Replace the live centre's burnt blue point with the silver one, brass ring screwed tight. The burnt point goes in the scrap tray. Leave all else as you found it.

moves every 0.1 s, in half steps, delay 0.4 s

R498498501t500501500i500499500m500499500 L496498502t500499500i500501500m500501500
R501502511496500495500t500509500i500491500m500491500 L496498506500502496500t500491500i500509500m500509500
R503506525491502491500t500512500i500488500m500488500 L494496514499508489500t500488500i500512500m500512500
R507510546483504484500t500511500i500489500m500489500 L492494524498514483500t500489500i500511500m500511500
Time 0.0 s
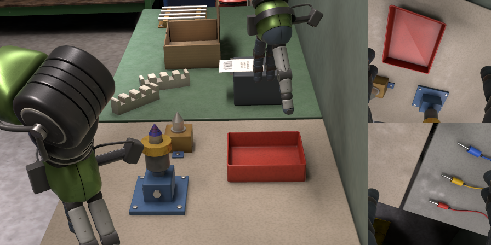C527 R468617396510599497544493411126t500425646i512574647m488574647e395548425 L533608491504600497516496401126t500575645i512426647m488426647e445547537

R508508563479506475500t500510499i500490499m500490499 L489490532499518476500t500489500i500511500m500511500
R506500577476508469500t500511500i500489500m500489500 L487492537499522471500t500489500i500511500m500511500
R502490586479510466500t500511500i500489500m500489500 L488492539499524470500t500489500i500511500m500511500
R497476595482512464500t500512500i500488500m500488500 L488492539498524468500t500489500i500511500m500511500
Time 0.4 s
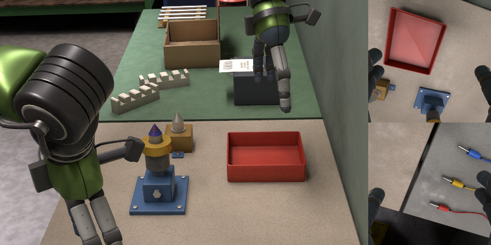C527 R468617399513599494544489411112t500435646i512564647m488564647e393549427 L533608492508600497513496401112t500566646i512436647m488436647e444548537

R492464602489514463500t500511500i500489500m500489500 L491492540498522468500t500489500i500511500m500511500
R490454607496516464500t500511500i500489500m500489500 L490492538498522468500t500489500i500511500m500511500
R487448611503518465500t500509500 L490492538499524470500t500489500i500511500m500511500
R487446611514520469500t500503500i500497500m500497500 L489494537499522471500t500489500i500512500m500512500
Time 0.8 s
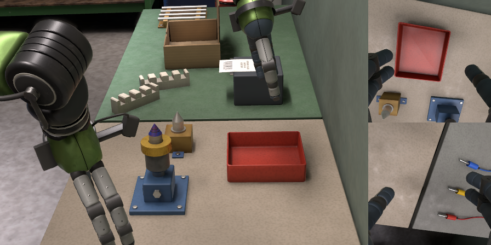C527 R470617412529593479535469412087t500447646i512551647m488551647e381559438 L532606498524597494499494400087t500553646i512448647m488448647e436555542

R488448613521520474500t500509499i500493499m500493499 L491494531499518476500t500488500i500512500m500512500
R492454611529520481500t500500499i500499500m500499500 L493496521498512483500t500496499i500503499m500503499
R498462610534518488500t500499500 Lt500484496i500512498m500512498
R502470604538518495500 Lt500497499i500502499m500502499
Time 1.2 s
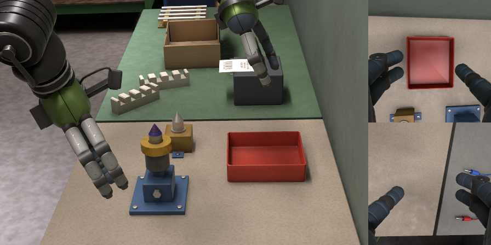C527 R469609430546585473519461410063t500460646i512540647m488540647e365566449 L531605505541591488484494402061t500540646i512461647m488461647e427560547

R506478599540516500500 Lt500485496i500512498m500512498
R508484594541514507500 Lt500502502i500499501m500499501
R512486588541512511500 Lt500492499i500507499m500507499
R511490577536510514500 Lt500507502i500497501m500497501
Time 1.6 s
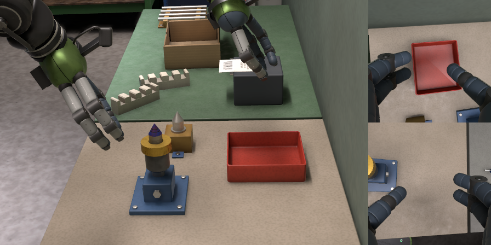C527 R469601450552583481503476403060t500461645i512538647m488538647e357568453 L530604508548586484476495403038t500527644i512472646m488472646e422562549

R509494564529508515500 Lt500505501
R506494544520504510500 Li500496501m500496501
hold
hold
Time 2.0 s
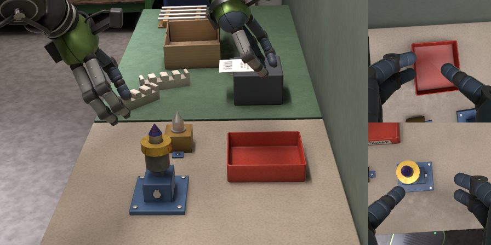C527 R470599465548588495496497400061t500460646i512538647m488538647e358568454 L530605508548586484476495403030t500523644i512475646m488475646e422563549

hold
hold
hold
L498498501
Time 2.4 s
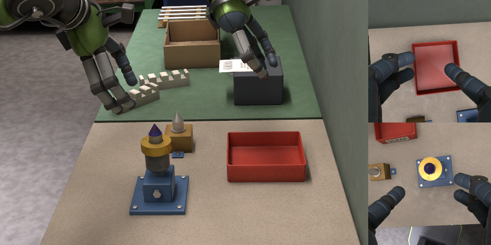C527 R472598474542591506492511401061t500460646i512538647m488538647e362567454 L530605508548586484476495403037t500528645i512473646m488473646e422563549

hold
L496496500
hold
R496498500
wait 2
R499500498501502502500
R504506500499504507500
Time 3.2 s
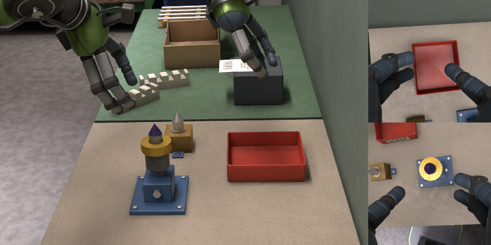C527 R472598474542591506492511401061t500460646i512538647m488538647e362567454 L530604508548586484476495403037t500528645i512473646m488473646e422563549

R512516501496508515500
R520526504494512525500
R527534505493516532500
R531536505493520537500
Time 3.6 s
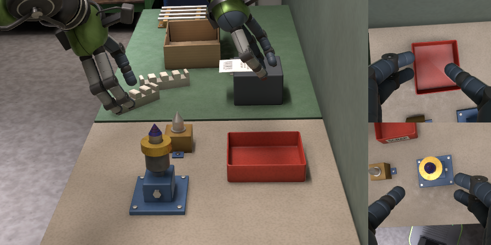C527 R472598474541591506491511401061t500460646i512538647m488538647e362567454 L530604508548586484476495403037t500528645i512473646m488473646e422563549

R531540505492522537500
R529544504493524537500
R526548503494526534500
R520554504495530527500
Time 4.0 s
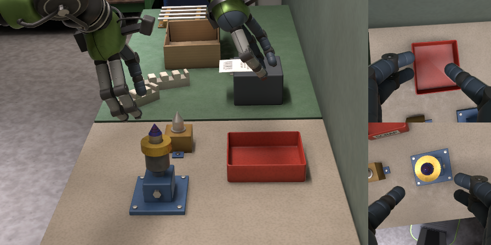C527 R475604474527596501483506402061t500460646i512538647m488538647e370565455 L530604508548586484476495403037t500528645i512473646m488473646e422563549

R514560502496532520500
R507560501497532512500
R502552499498532505500
R499534498500544500500
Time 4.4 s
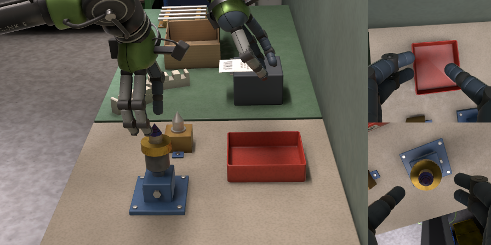C527 R480611475507600495470498405061t500460646i512538647m488538647e384560457 L530604508548586484476495403037t500528645i512473646m488473646e422563549

R497516499499560498500 L497498499
R497504499499574498500
R497500499499582498500
R497498499501586497500
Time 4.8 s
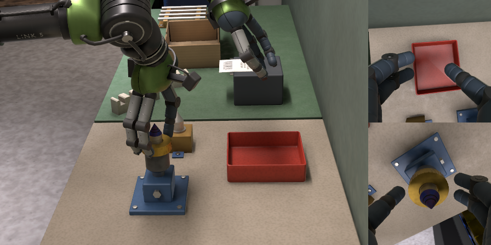C527 R482622475495600493450492414061t500460646i512538647m488538647e390557458 L530604508548586484476495403037t500528645i512473646m488473646e422563549

R497498499501584497500
R498498501502558499500
R498496501502530499500
R498498501500510500500
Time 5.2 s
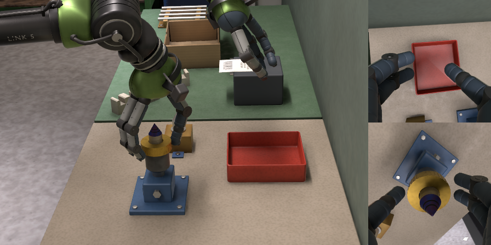C527 R482623475493600495422491438062t500460646i512538647m488538647e386559459 L530604508548586484476495403037t500528645i512473646m488473646e422563549

R497498499
hold
Rt500504500i500496500m500496500
R496498500t500512500i500488500m500488500
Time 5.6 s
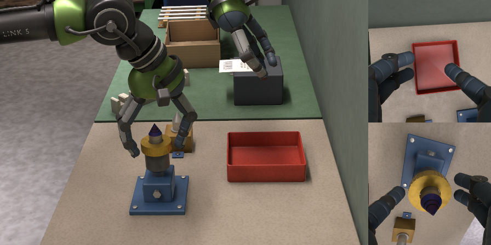C527 R482623475493600498404492473062t500460646i512538647m488538647e384560460 L530604508548586484476495403037t500528645i512473646m488473646e422563549

R496498500500498500500t500512500
Rt500504499i500496499m500496499
R496498500500496500500t500515496i500490497m500490497
Rt500527490i500481494m500480494
Rt500534486i500475492m500475492
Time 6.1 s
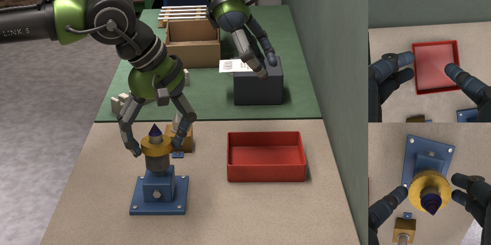C527 R482623475492600498404492473049t500466646i512532647m488532647e384560460 L530604508548586484476495403037t500528645i512473646m488473646e422563549

R496498500500498500500m500475492
R496496500500496500500t500534486i500474491m500473491
R494496501500490500500
R496496500500480500500
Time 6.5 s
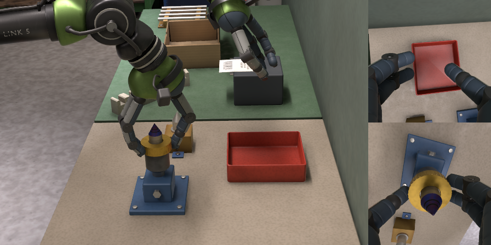C527 R482623475492600498404492472044t500469645i512529646m488529646e384560460 L530605508548586484476495403037t500528645i512473646m488473646e422563549

R494496501500460500500
R494496501500438500500
R494496501500408500500
R493496499501384502500
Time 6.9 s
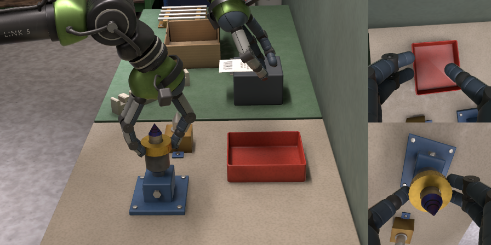C527 R482624475492600497405492469042t500470644i512529646m488529646e384560460 L530605508548586484476495403037t500528645i512473646m488473646e422563549

R493496499501368502500
R495496498503364501500
R495496498503362501500
R495496498503362501500
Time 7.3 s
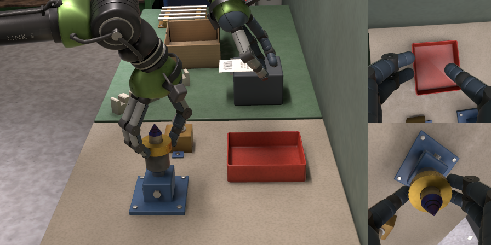C527 R482624476494600494424491435042t500470644i512528646m488529646e385559459 L530605508548586484476495403037t500528645i512473646m488473646e422563549

R495496498503362501500
R496496497501364502500
R496496495501364502500
R496496495501364502500
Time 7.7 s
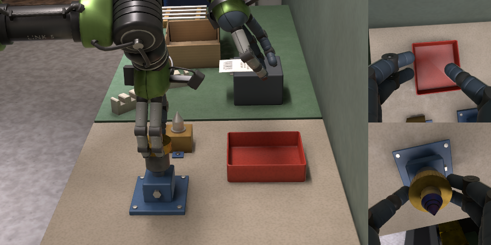C527 R482623476500600491495491401042t500470644i512528646m488529646e394554458 L530604509548586484476495403037t500528645i512473646m488473646e422563549

R496496497501364502500
R498496496500364500500
R498496496500362500500
R498496496498362501500
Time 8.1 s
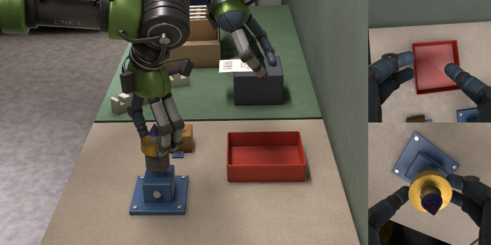C527 R482623476505600493561492421042t500470644i512528646m488529646e406545459 L530604508548586484476495403037t500528645i512473646m488473646e422563549

R498496496498362501500
R499496498498364501500
R499496498500364500500
R499496498499362498500
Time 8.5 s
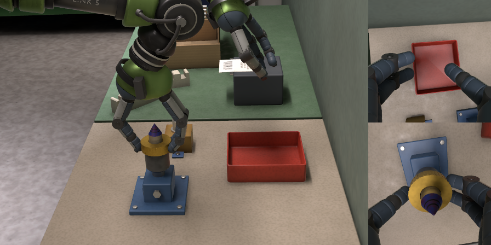C527 R482623476508600500599492490042t500470644i512528646m488529646e414536464 L530604508548586484476495403037t500528645i512473646m488473646e422563549

R500496500499362498500
R500496500497362499500
R500496500497364499500
R498496501499362498500
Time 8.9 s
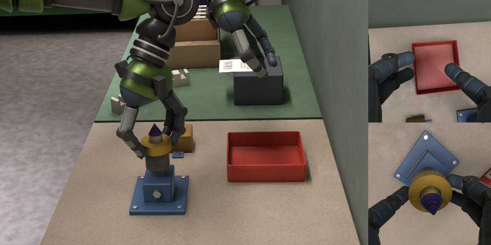C527 R482623475505600507568492573042t500470644i512528646m488529646e411538468 L530604508548586484476495403037t500528645i512473646m488473646e422563549

R498496501499362498500
R498496501499362498500
R496496502499362498500
R496496502501364497500
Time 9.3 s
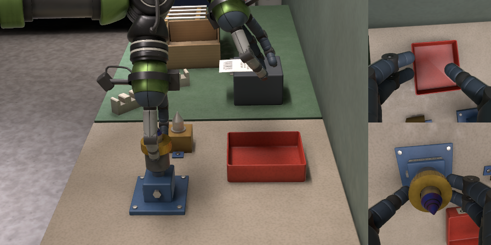C527 R482623475498600508494492599042t500470644i512528646m488529646e400548469 L530604508548586484476495403037t500528645i512473646m488473646e422563549

R496496502501364497500
R496496502501370497500
R496496502501408497500
R496496502501452497500
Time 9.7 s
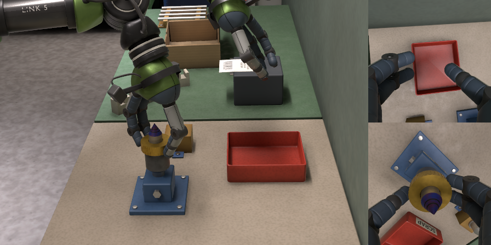C527 R482623475492600505423491563042t500469644i512528646m488529646e389556465 L530605508548586484476495403037t500528645i512473646m488473646e422563549

hold
hold
hold
Rt500526491i500480494m500479494
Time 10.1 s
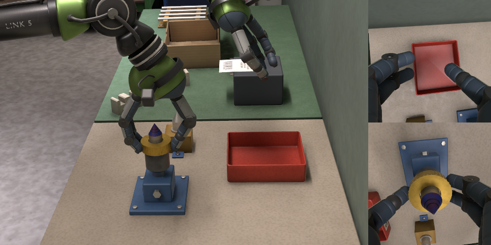C527 R482623475492600499400492501042t500469644i512528646m488529646e384560462 L530605508548586484476495403037t500528645i512473646m488473646e422563549

Rt500509498i500493499m500493499
Rt500499500i500501500m500501500
R496496500500502500500t500498500i500502500m500502500
Rt500498500i500503500m500503500
R497498499500504500500t500498500i500504500m500504500
R497498499500508500500m500503500
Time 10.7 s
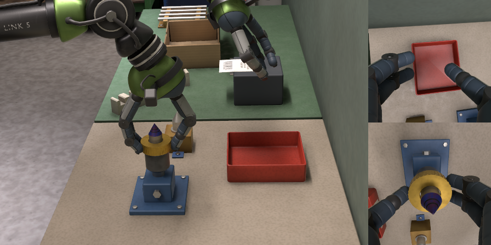C527 R482623475492600499400492498044t500468645i512529646m488529646e383560461 L530604508548586484476495403037t500528645i512473646m488473646e422563549

R497498499500518500500t500499500
R497498499500538500500
R497498499500560500500i500502500m500502500
R497498499500590500500
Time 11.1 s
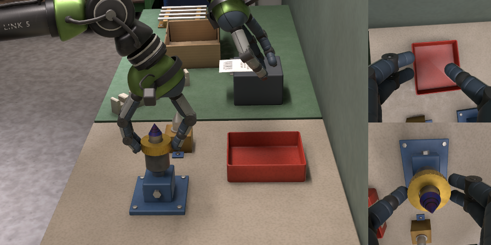C527 R482623476492600499400492499050t500465645i512532646m488533646e383560461 L530604508548586484476495403037t500528645i512473646m488473646e422563549

R497498499500612500500
R497498499499628498500
R499498498499634498500
R499498498497636499500
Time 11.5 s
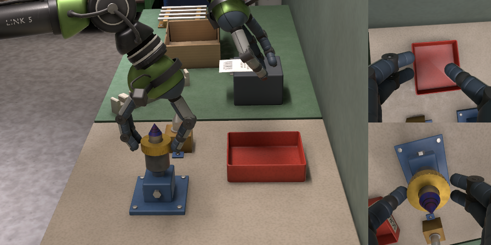C527 R482623476492600502403491525053t500464645i512534646m488534646e384559462 L530604508548586484476495403037t500528645i512473646m488473646e422563549

R499496498497636499500
R497496499497634499500
R496498497499634498500t500499500
R496498497500636500500
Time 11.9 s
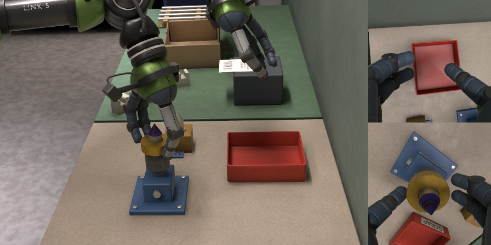C527 R482623476494600507439491578054t500464645i512535646m488535646e390556466 L530604508548586484476495403037t500528645i512473646m488473646e422563549

R496496497500636500500t500499501
R497496499499636503500i500501501
R496496497499634503500
R496496497500634500500
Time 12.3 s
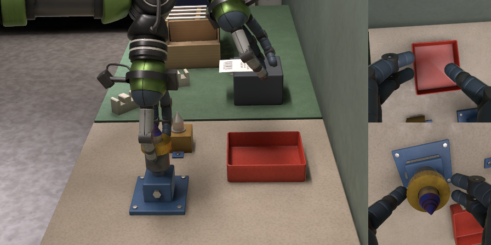C527 R482623476503600508525492596054t500464645i512535646m488535646e401548469 L530605508548586484476495403037t500528645i512473646m488473646e422563549

R494496496500634500500
R495496498500636500500
R495496498501636502500
R495498498500636500500
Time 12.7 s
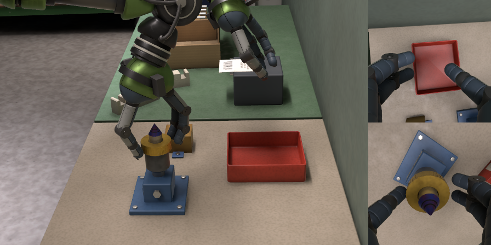C527 R482623476507600504588492548056t500463646i512536647m488535646e413537468 L530605508548586484476495403037t500528645i512473646m488473646e422563549

R496498497502636499500
R495498498502634499500
R495496498502634499500
R496498500502634499500
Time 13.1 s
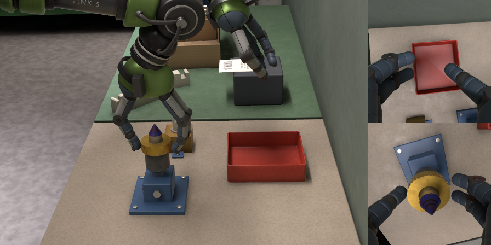C527 R482623476508600497595492469056t500463646i512536647m488535646e414536463 L530604508548586484476495403037t500528645i512473646m488473646e422563549

R496498500502636499500
R496498500502636499500
R496498500502636499500
R496498500502634499500
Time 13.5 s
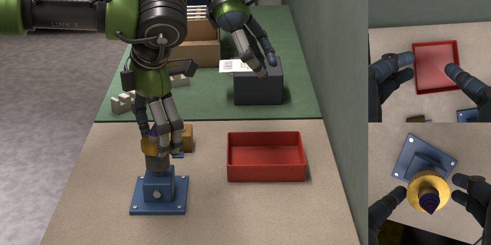C527 R482623475504600492551491415056t500463646i512536647m488535646e404546459 L530604508548586484476495403037t500528645i512473646m488473646e422563549

R496498500502634499500
R496498500501634497500
R498498501501628497500
R499498503501590497500
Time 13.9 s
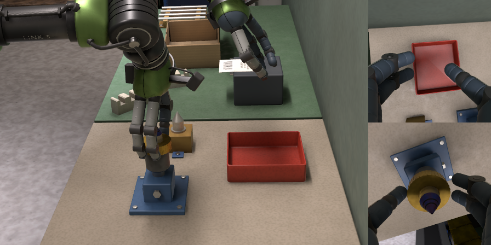C527 R482623475497600491472491404056t500463646i512536647m488535646e393555458 L530604508548586484476495403037t500528645i512473646m488473646e422563549

R499498503501546497500
hold
hold
hold
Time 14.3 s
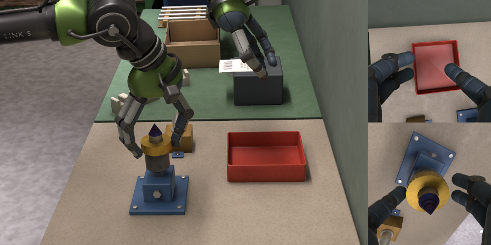C527 R482623475492600497408491461056t500463646i512536647m488535646e384559459 L530604508548586484476495403037t500528645i512473646m488473646e422563549

Rt500504500i500495500m500496501
R496500500498500501500t500505500
Rt500505500i500494500m500495500
R496498500500494500500t500502500i500495500m500495500
R496498500500474500500t500509498i500494498m500494498
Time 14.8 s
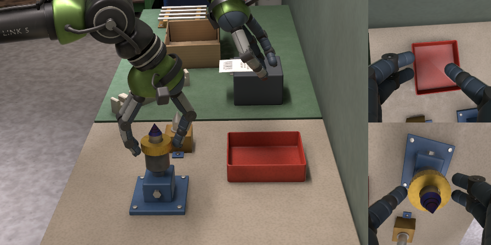C527 R482623475493600498404492472056t500463646i512536647m488535646e383560460 L530605508548586484476495403037t500528645i512473646m488473646e422563549

R496498500500446500500t500520494i500487496m500487496
R497498499501416502500t500527490i500482494m500482494
R497498499501392502500t500525491i500483495m500484495
R496496500501378502500t500525492i500482495m500483495
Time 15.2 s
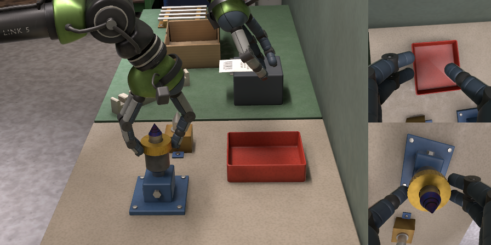C527 R482623476492600497404492472047t500466646i512530647m488530647e383560460 L530604508548586484476495403037t500528645i512473646m488473646e422563549

R495496498502372499500
R495496498503370501500
R496496497503370501500
R496496497503370501500
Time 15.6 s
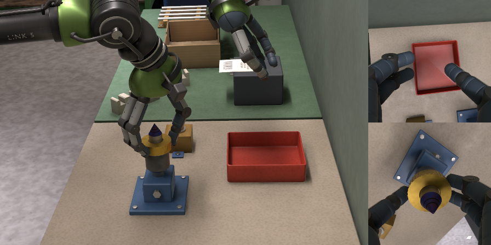C527 R482623476493600494425491435042t500469644i512528646m488528646e386559459 L530605508548586484476495403037t500528645i512473646m488473646e422563549

R496496497503372501500
R497496499501372502500
R497496499501372502500
R497496499501370502500
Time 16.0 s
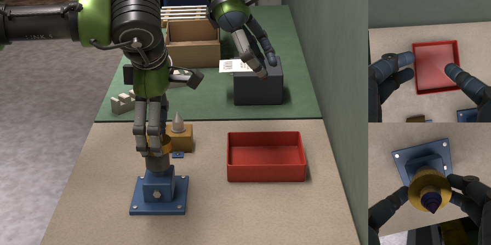C527 R482623476499600491492491401042t500469644i512528646m488528646e395553458 L530604508548586484476495403037t500528645i512473646m488473646e422563549

R497496499501370502500
R497496499499370503500
R497496499499372503500
R497494499498370501500
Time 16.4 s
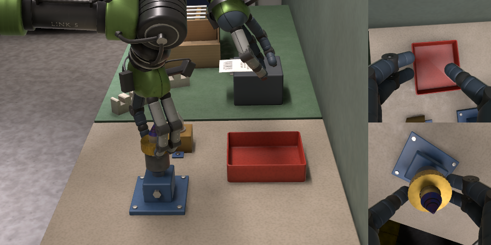C527 R482623476506600493563491423042t500469644i512528646m488528646e406545459 L530604508548586484476495403037t500528645i512473646m488473646e422563549

R497496499498370501500
R497496499498370501500
R497496499498372501500
R498496501498370501500
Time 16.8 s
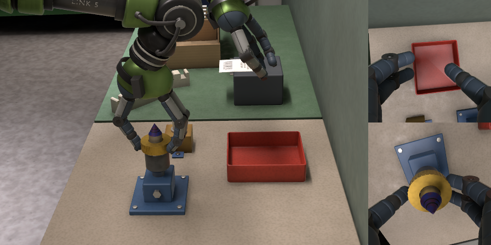C527 R482623475508600499599492489042t500469644i512528646m488528646e414536464 L530604508548586484476495403037t500528645i512473646m488473646e422563549

R498496501498370501500
R496496502498370501500
R496496502500370500500
R496496502499370498500
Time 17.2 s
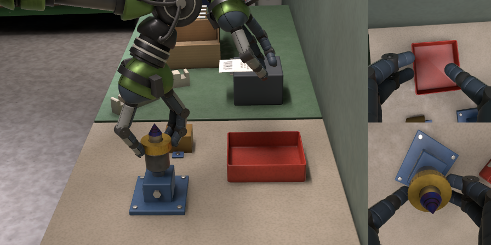C527 R482623475506600505579492561042t500469644i512528646m488528646e412538468 L530604508548586484476495403037t500528645i512473646m488473646e422563549

R496496502499370498500
R496496502499370498500
R496496502499370498500
R496496502499370498500
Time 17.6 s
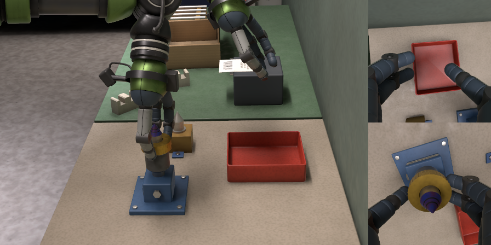C527 R482623475501600508524492597042t500469644i512528646m488528646e402547469 L530605508548586484476495403037t500528645i512473646m488473646e422563549

R496496500499372498500
R496496500501372497500
R496496500501378497500
R496496500501414497500
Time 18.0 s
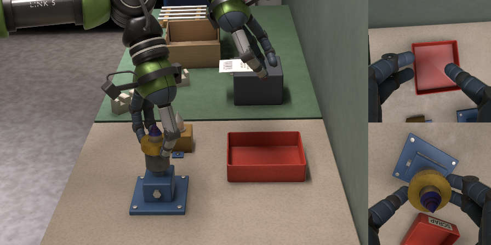C527 R482623476494600507441491580042t500469644i512528646m488528646e391555466 L530605508548586484476495403037t500528645i512473646m488473646e422563549

R496496500501454497500t500524493i500483495m500483496
hold
hold
hold
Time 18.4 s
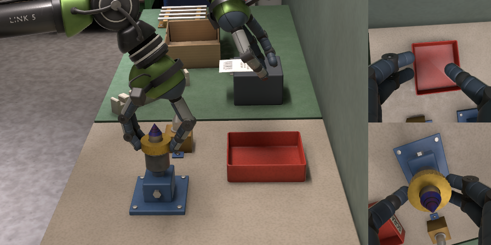C527 R482623476491600501402491517042t500469644i512528646m488528646e384559462 L530605508548586484476495403037t500528645i512473646m488473646e422563549

Rt500518496i500487497m500488497
R496496500500502500500t500506499i500496499m500496499
Rt500499500i500501500m500501500
R497496499500506500500t500498500i500502500m500502500
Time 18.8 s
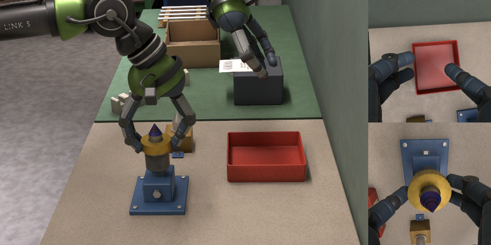C527 R482623476492600499400492497042t500469645i512528646m488528646e383560461 L530605508548586484476495403037t500528645i512473646m488473646e422563549

R497498499500526500500t500498500i500504500m500503500
R497498499500554500500t500497500i500504500m500504500
R497498499500584500500
R497498499499608498500
R498498496499622498500
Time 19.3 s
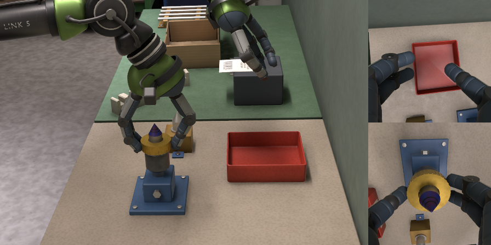C527 R482623476492600499400492499046t500466645i512529646m488529646e383560461 L530604508548586484476495403037t500528645i512473646m488473646e422563549

R499498498499626498500t500501500i500503500m500503500
R499496498499628498500
R498496501497628499500
R497498499497628499500
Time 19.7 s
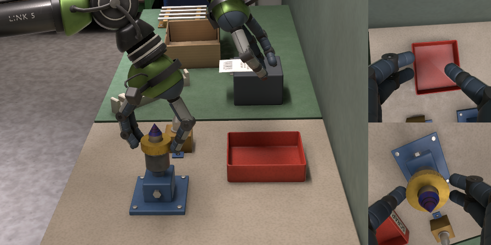C527 R481623476492600503409491541052t500463645i512533646m488532646e385559464 L530604508548586484476495403037t500528645i512473646m488473646e422563549

R499498498497628499500
R496498497499628498500
R496496497500628500500
R496496497500628500500
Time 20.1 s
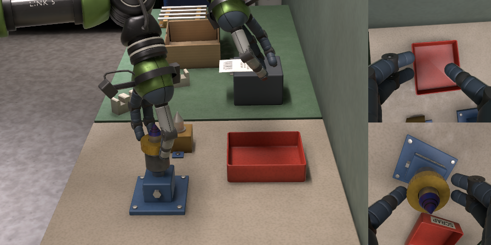C527 R482623476496600508463492592054t500464645i512535646m488535646e393553467 L530604508548586484476495403037t500528645i512473646m488473646e422563549

R497496499498628501500
R496496497498628501500
R496496497500626500500
R496496497500626500500t500500501
